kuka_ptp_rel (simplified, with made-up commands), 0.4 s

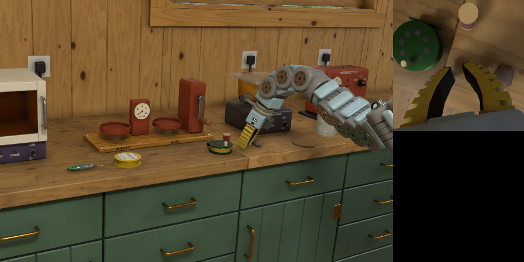R joints -34 16 27 14 48 -31 155, 814 70 20, 33 22 -92, 53 -85 -1, 18. Torso joints 337. Camera -519 1060 550, 82 -49 -29, -50 -86 6

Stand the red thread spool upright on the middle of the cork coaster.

PTP_REL {A1 -0.04, A2 2.25, A3 -0.46, A4 -1.20, A5 -3.78, A6 -0.25, A7 -3.39}
GRIP(43.5)
